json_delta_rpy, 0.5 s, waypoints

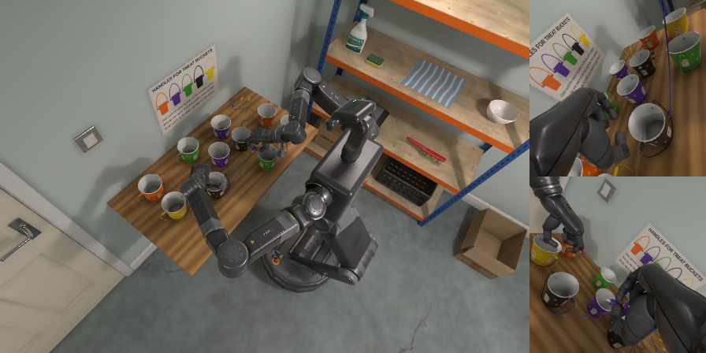R 366 102 1108, 29 10 -95, 89 33 31, 1, tips 18 35 107, 19 55 109, 6 46 62, -10 43 56, -22 41 51. L 454 305 1017, 10 -14 -98, -56 81 -17, 11, tips 18 -29 107, 17 -65 108, 6 -44 74, -10 -40 66, -22 -39 60. Base. Camera -79 730 2143, 26 -45 -85, -80 -60 7

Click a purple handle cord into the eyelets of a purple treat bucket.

{"right": {"grip": 0.00, "thumb": {"thumb_x": 0.4, "thumb_y": 8.0, "thumb_z": -4.7}, "index": {"index_x": 1.4, "index_y": -7.6, "index_z": -4.6}, "middle": {"middle_x": 0.0, "middle_y": -0.4, "middle_z": 0.4}, "ring": {"ring_x": -0.2, "ring_y": 0.4, "ring_z": 0.3}, "little": {"little_x": 0.4, "little_y": 0.0, "little_z": 0.6}}, "left": {"position": {"x": -0.1, "y": 0.0, "z": 0.1}, "thumb": {"thumb_x": 0.0, "thumb_y": 0.2, "thumb_z": 0.0}, "index": {"index_x": 0.2, "index_y": 0.9, "index_z": -0.3}, "middle": {"middle_x": 0.0, "middle_y": -0.2, "middle_z": 0.0}, "ring": {"ring_x": -0.1, "ring_y": 0.0, "ring_z": -0.7}, "little": {"little_x": 0.2, "little_y": 0.0, "little_z": 0.1}}, "base": {"forward": 0.1, "left": -0.1, "turn_left": 0.0}}
